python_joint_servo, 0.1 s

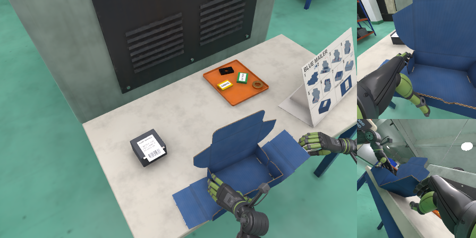R joints 2 42 7 94 131 -58 -81, 469 -271 55, 48 69 -54, 31 45 84, 25, tips 15 27 124, 21 67 125, 4 67 125, -13 67 122, -28 69 109. L joints 31 23 -36 124 10 -87 82, 501 72 56, 31 -49 -81, -90 -42 -9, 96, tips 15 31 111, 26 -131 107, 4 -127 110, -12 -123 112, -28 -117 92. Torso joints 314. Base. Camera 223 414 989, 57 -29 -77, -52 -85 -6
right.servo_j([0.031, 0.733, 0.126, 1.646, 2.282, -1.008, -1.416])
right.gripper.move(0.025)
right.move_thumb(0.015, 0.027, 0.124)
right.move_index(0.021, 0.067, 0.125)
right.move_middle(0.004, 0.067, 0.125)
right.move_ring(-0.013, 0.067, 0.122)
right.move_little(-0.028, 0.069, 0.109)
left.servo_j([0.537, 0.399, -0.627, 2.164, 0.175, -1.524, 1.426])
left.gripper.move(0.096)
left.move_thumb(0.015, 0.031, 0.111)
left.move_index(0.026, -0.131, 0.107)
left.move_middle(0.004, -0.127, 0.110)
left.move_ring(-0.012, -0.123, 0.112)
left.move_little(-0.028, -0.117, 0.092)
torso.move(0.314)
base.move(0.000, 0.000, 0.000)

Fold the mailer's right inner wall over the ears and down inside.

right.servo_j([0.053, 0.738, 0.102, 1.675, 2.272, -0.997, -1.384])
right.gripper.move(0.037)
right.move_thumb(0.015, 0.017, 0.124)
right.move_index(0.021, 0.077, 0.125)
right.move_middle(0.004, 0.077, 0.125)
right.move_ring(-0.013, 0.077, 0.122)
right.move_little(-0.028, 0.079, 0.109)
left.servo_j([0.537, 0.396, -0.621, 2.149, 0.200, -1.531, 1.425])
left.gripper.move(0.095)
left.move_index(0.021, -0.124, 0.111)
left.move_little(-0.029, -0.118, 0.091)
